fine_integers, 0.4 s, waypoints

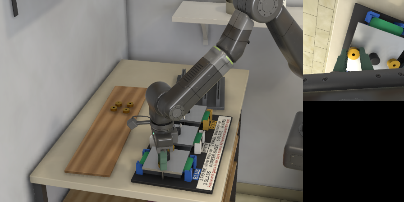R 493 359 70, 0 0 -100, 51 -86 0, 25. Base. Camera 17 1526 948, 35 -81 -47, -92 -39 -2
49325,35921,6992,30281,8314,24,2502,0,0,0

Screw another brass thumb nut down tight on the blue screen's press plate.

49290,35927,6991,30920,-5350,-8,49,1,2,0
